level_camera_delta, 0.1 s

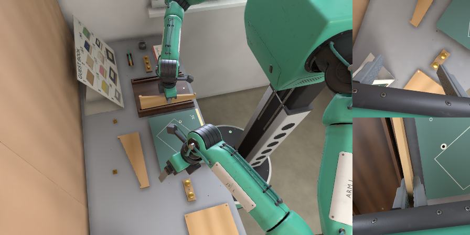R 2 917 666, 2 100 1, 24 1 -97, 9. L 27 765 269, -34 94 -8, 75 32 58, 98. Base. Camera 1019, 3 85 53, 100 -4 0

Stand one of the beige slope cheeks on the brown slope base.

R500514500499499501492 L500500500 B500500500
